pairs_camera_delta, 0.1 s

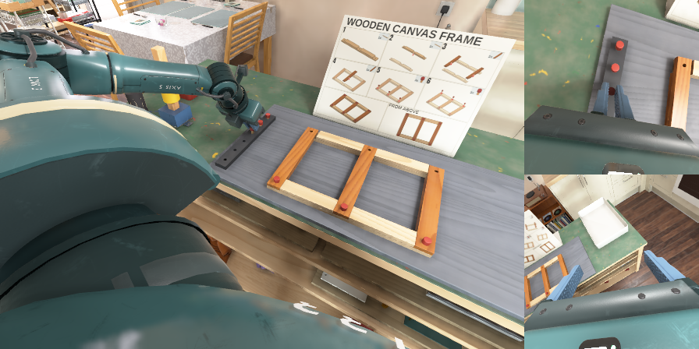R 487 126 -54, 57 9 82, 63 60 -50, 110. L -29 -141 728, 28 25 93, 86 36 -36, 13. Base. Head 51 46. Camera 1336, 0 -70 -72

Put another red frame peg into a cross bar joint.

R: position x=+0 y=+0 z=+0 | L: position x=+9 y=-14 z=-18 rotation rx=+0.0 ry=+0.3 rz=+0.4 grip=-13
